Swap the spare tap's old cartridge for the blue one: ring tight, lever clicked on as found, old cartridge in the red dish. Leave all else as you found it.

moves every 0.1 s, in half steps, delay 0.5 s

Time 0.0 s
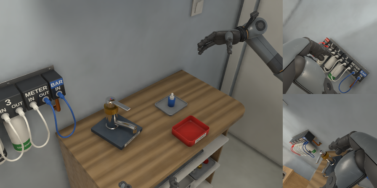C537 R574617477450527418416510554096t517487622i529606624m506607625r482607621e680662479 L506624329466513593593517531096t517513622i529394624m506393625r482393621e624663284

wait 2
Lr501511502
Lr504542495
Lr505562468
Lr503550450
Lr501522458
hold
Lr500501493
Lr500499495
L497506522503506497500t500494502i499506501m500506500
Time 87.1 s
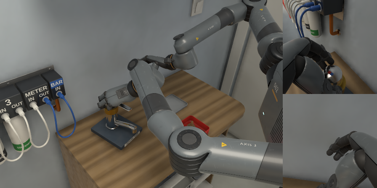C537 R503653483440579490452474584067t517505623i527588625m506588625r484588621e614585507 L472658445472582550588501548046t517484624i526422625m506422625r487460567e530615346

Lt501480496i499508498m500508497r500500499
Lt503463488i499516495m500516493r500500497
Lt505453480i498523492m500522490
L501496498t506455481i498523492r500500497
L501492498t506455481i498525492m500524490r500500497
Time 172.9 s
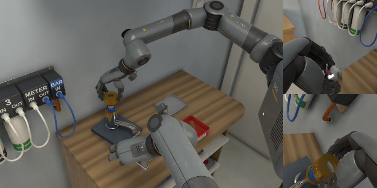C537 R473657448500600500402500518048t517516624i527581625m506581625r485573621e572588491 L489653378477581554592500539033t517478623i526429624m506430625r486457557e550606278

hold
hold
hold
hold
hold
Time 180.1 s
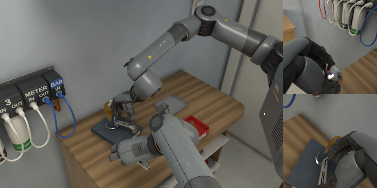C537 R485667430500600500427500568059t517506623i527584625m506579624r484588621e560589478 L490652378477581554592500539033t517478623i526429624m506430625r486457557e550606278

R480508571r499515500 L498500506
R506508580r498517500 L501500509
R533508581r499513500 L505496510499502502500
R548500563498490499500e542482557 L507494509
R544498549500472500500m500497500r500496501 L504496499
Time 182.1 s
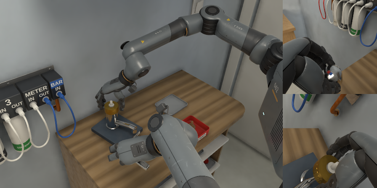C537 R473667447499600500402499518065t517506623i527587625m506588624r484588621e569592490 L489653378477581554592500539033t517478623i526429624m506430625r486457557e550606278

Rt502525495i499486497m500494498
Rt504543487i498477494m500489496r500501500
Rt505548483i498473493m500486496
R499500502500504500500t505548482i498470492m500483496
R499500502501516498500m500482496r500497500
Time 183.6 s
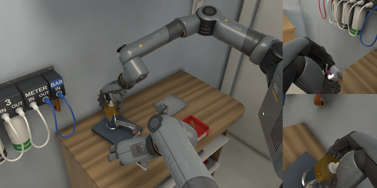C537 R473667446500600500413500550048t514516623i526579625m506582625r485572621e565591485 L489653378477581554592500539033t517478623i526429624m506430625r486457557e550606278

R502500501500494500500t512547482
hold
hold
R501500503
L501500498
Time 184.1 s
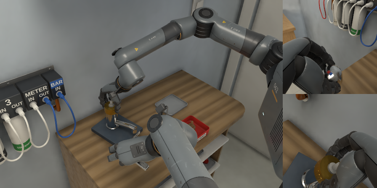C537 R473667446500600500428500570048t512516623i526579625m506582625r485572621e561591480 L489653378477581554592500539033t517478623i526429624m506430625r486457557e550606278

R502498501t506525494i499484497m500490498
Rt501500500i500499500m500499500
Rt500499500i500501500m500501500r500501500
Rt500499500i500501500m500502500r500502500 L501498498
Rt501500500i500502500m500502500r500503500
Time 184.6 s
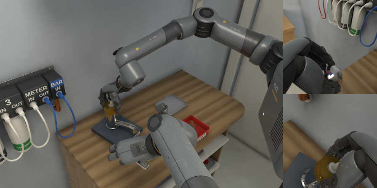C537 R473667446500600500425500566048t514516623i526579625m506582625r485572621e561591480 L489653378477581554592500539033t517478623i526429624m506430625r486457557e550606278

Rt501499500i500502500m500502500r500504500
R500494500t501491500i501508500m500507500r499511500
R500486500t502490500i501510500m500509500r499513500
R500472500t502494500i501506500m500506500
R500458500t501499500i500500499m500501500
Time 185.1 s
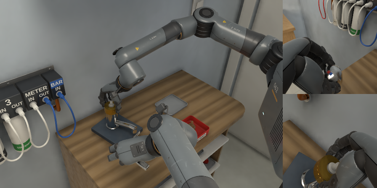C537 R473667447500600500426500567054t514513623i527581625m506584625r485574621e561591480 L489653378477581554592500539033t517478623i526429624m506430625r486457557e550606278

R506452506499502504500i500497500m500497500
R518456517497502508500t500501500m500496500 L502498501
R531464534495506515500 L494496513
R545478554493510525500 L479492531499498502500
R558490571491512533500 L463490557501498503500
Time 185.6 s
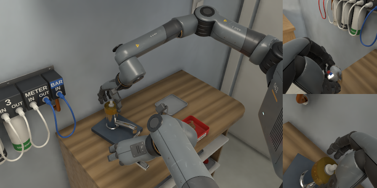C537 R473663447500600500426500567071t516504623i528591625m506592625r484588621e561590480 L489653378477581554592500539033t517478623i526429624m506430625r486457557e550606278

R566498578488514536500 L450488582t505456481
R568500579488516536500 L448486596
R568500579489514537500 L456488603499498502500
R566500573489514537500 L468492605497498501500
R560500565491514533500 L480494607496500501500
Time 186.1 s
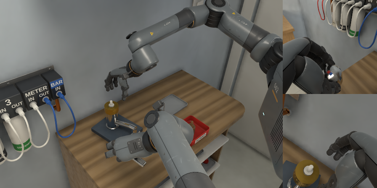C537 R479654453487599497429493570067t516505623i527588625m506589625r484588621e572585490 L486652381476581554592501540033t517478623i526429624m506430625r486457557e547607280

R547500552493510527500 L490496609493500502500
R532500536495506520500 L499498612491500501500
R519500519496504511500 L506500599491500501500
R508500507 L510502575493500502500
L510502546496500501500
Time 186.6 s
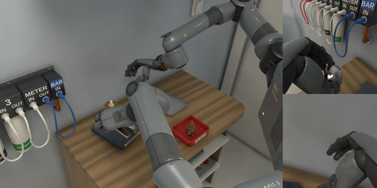C537 R497653476450586490446478581067t516505623i527588625m506588625r484588621e602585505 L474649410476581553591501540033t515478623i526429624m506430625r486457557e532612305

L507500517
hold
hold
hold
R501500503 L499500510
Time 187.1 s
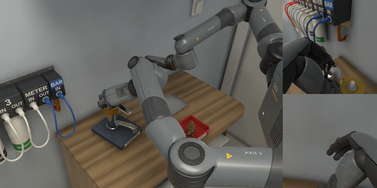C537 R503653483439579490453474584067t516505623i527588625m506588625r484588621e615586507 L474650434475585547592504540033t515478623i526429624m506430625r486457557e528611333

L495502520
L492504529
L491506533
L494510530t507456481
L497512522
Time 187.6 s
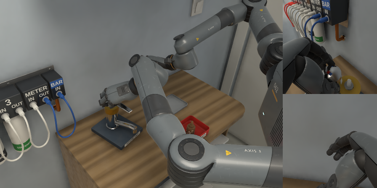C537 R503653483439579490453474584067t516505623i527588625m506588625r484588621e615586507 L475650436475585547591504540033t515478623i526429624m506430625r486457557e528610336

L499514510
L499516502
L501514498
L499510497
R498500499
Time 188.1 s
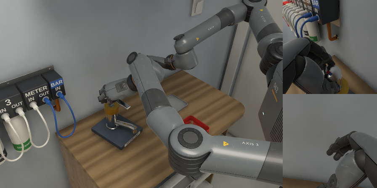C537 R503653483439579490453474584067t516505623i527588625m506588625r484588621e615586507 L473652444476585546591504540033t515478623i526429624m506430625r486457557e529611344

hold
hold
hold
L501510498499500502500
L501520498
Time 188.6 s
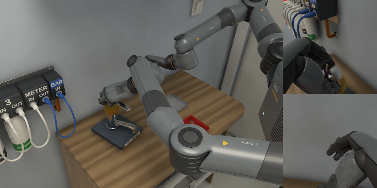C537 R503653483439579490453474584067t516505623i527588625m506588625r484588621e615586507 L473655445476585547592504540033t516478623i526429624m506430625r486457557e529612346

L501524498
L501524496
L501528496
L501534498499500497500
L501538498t504455480i498525492m500523490
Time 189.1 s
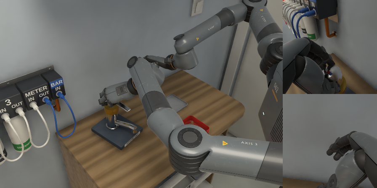C537 R503653483439579490453474584067t516505623i527588625m506588625r484588621e615586507 L473656445475585547592505540033t516478623i526429624m506430625r486457557e530613346

L501540498
L500542500
R495504502
R495504502
hold
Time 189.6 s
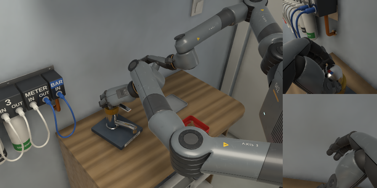C537 R504652483439579490453474584067t516505623i527588625m506588625r484588621e615586507 L473659445474584548592506540033t519478623i526428624m506430624r486457557e530614346

L500536500
L500518500
L500500500e501502498
L500496500
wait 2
R501498498 L501498496
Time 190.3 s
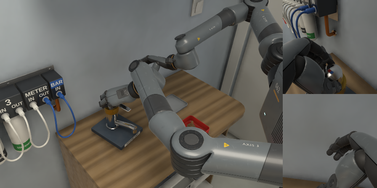C537 R504652483439579490453474584067t516505623i527588625m506588625r484588621e615586507 L473659445473584548592506540032t519478623i526428625m506430624r486457557e530614346

L501500496t503465487i498519495m500518493
L501502498t501487497i499507499m500506498
L501506498t500501500i500499500m500499500
Lt500501500i500499500m500499500
Lt499501500i500499500m500499500
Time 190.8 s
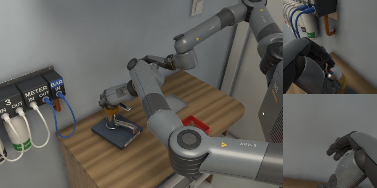C537 R503653483439579490453474584067t516505623i527588625m506588625r484588621e615586507 L473658445475585547592505540032t518478623i526428625m506430625r486457557e530614346

Lt499501500i500499500m500498500
Lt499506500i500495500m500495500r500501501
R502500501 Lt499511500i501489500m500490500r500501505
Lt499510500i501490500m500490500r500502506
R500500500 Lt499505500i500495500r500502506
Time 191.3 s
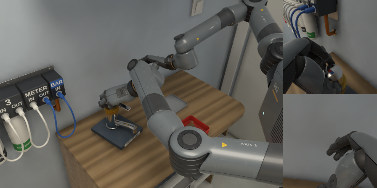C537 R503652483439579490453474584067t516505623i527588625m506588625r484588621e615586507 L473659445475585547592505540037t519480623i526426625m506428625r486457557e530614346

Li500500499r500501505
Lt500499500i500501500
Lr500500502
L502498501
L502492501
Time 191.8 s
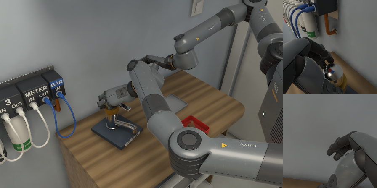C537 R503653483439579490453474584067t516505623i527588625m506588625r484588621e615586507 L473659444475585547592505540056t517490623i527416625m506419625r487459561e530615346

L501484498
L503472492
L506460489
L512456483
L519458470
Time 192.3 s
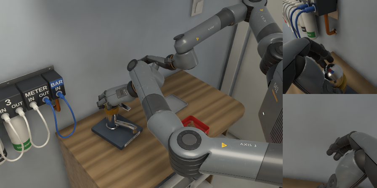C537 R503653483439579490453474584067t516505623i527588625m506588625r484588621e615586507 L473659445475585547592505540058t517491623i527416625m506416625r487460566e530615346

L534464457
L544470447
L547474444
L547476444e502496446
L536482457
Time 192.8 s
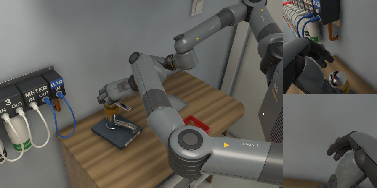C537 R503653483439579490453474584067t516505623i527588625m506588625r484588621e615586507 L475650442475585547592505540058t517491623i527416625m506416625r487460566e529611343

L524488474
L512494489
hold
hold
hold
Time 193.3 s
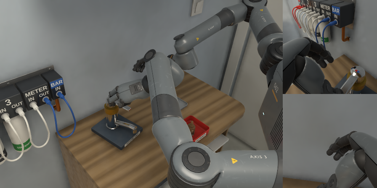C537 R503653483439579490453474584067t516505623i527588625m506588625r484588621e615586507 L486642428475585547592505540058t517491623i527416625m506416625r487460566e528607328

hold
hold
hold
hold
hold
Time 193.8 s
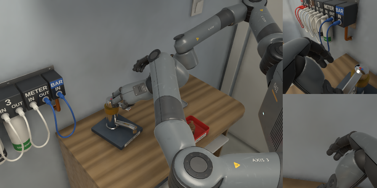C537 R503653483439579490453474584067t516505623i527588625m506588625r484588621e615586507 L489641426475585547592505540058t517491623i527416625m506416625r487460566e528607324

hold
hold
hold
hold
hold
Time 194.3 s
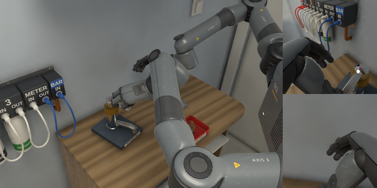C537 R503653483439579490453474584067t516505623i527588625m506588625r484588621e615586507 L489641426475585547592505540058t517491623i527416625m506416625r487460566e528607324

hold
hold
hold
hold
hold
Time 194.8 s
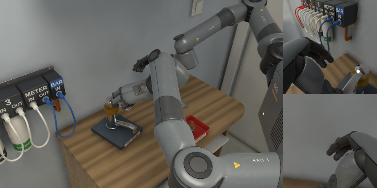C537 R503653483439579490453474584067t516505623i527588625m506588625r484588621e615586507 L489641426475585547592505540058t517491623i527416625m506416625r487460566e528607324

done
